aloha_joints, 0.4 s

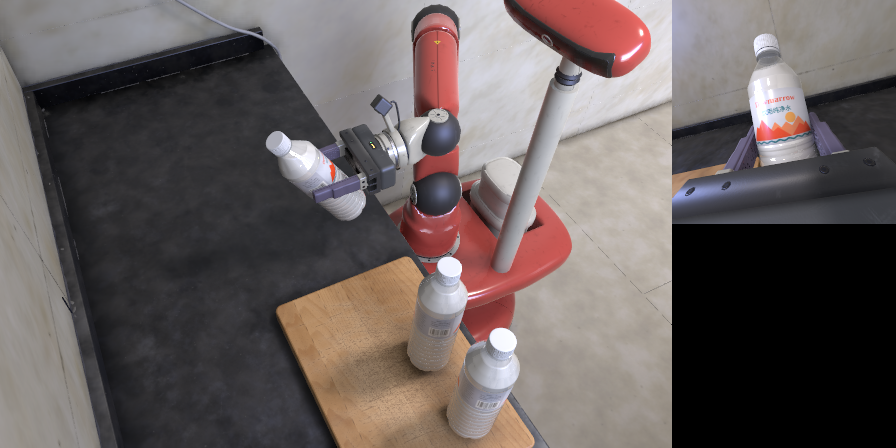R joints -75 -25 -17 115 -93 61 -90, 443 169 952, 100 -3 -7, -3 -100 -1, 64. Torso joints 141. Camera 687 780 1635, -27 -58 -77, -90 43 0
[-1.307, -0.430, -0.301, 2.003, -1.627, 1.060, -1.573, 0.58, 0.141]

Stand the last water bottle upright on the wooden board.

[-1.298, -0.264, -0.187, 2.080, -1.981, 1.231, -1.197, 0.45, 0.141]
